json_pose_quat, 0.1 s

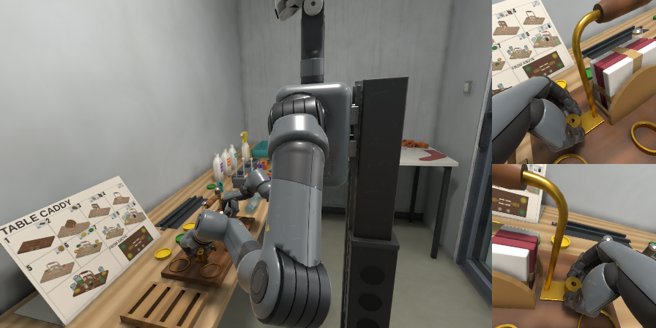R 395 -133 50, 17 30 -94, 94 -34 6, 20, tips 16 30 123, 25 66 125, 6 66 124, -13 41 58. L 396 95 51, 0 -35 -94, -98 19 -7, 18, tips 17 -31 123, 25 -64 124, 6 -68 124, -13 -41 58. Base. Camera 15 722 545, 30 -91 -27, -95 -29 -6
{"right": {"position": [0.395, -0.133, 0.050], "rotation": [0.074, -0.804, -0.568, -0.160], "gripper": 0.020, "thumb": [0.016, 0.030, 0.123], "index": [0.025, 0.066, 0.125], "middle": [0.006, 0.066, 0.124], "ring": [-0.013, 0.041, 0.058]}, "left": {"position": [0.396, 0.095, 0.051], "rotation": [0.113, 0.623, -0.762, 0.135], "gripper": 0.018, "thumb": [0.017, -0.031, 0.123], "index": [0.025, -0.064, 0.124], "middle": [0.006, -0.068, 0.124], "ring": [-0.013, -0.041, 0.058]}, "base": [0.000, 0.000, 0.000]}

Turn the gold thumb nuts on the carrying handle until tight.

{"right": {"position": [0.396, -0.133, 0.052], "rotation": [0.041, -0.891, -0.417, -0.173], "gripper": 0.005, "thumb": [0.018, 0.039, 0.121], "index": [0.024, 0.059, 0.123], "middle": [0.006, 0.061, 0.122]}, "left": {"position": [0.397, 0.094, 0.051], "rotation": [0.138, 0.483, -0.857, 0.116], "gripper": 0.003, "thumb": [0.017, -0.041, 0.120], "index": [0.024, -0.058, 0.123], "middle": [0.006, -0.063, 0.123], "ring": [-0.013, -0.042, 0.057]}}
